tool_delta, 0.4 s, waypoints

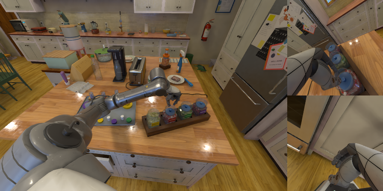R 219 1126 -328, 0 100 0, -23 0 -97, 30, tips 15 28 134, 25 74 135, 6 74 135, -11 74 131. L 178 493 501, 0 100 0, -95 0 -30, 8, tips 16 -33 134, 16 -68 136, 7 -47 80, -11 -44 71. Base. Head 35 40. Camera 1598, 0 64 76, 100 0 0

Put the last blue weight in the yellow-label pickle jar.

R500500500500500500499t500500500i500500500 L492512498500500497501t500502500i500499500m500500500r500500500 B500500500
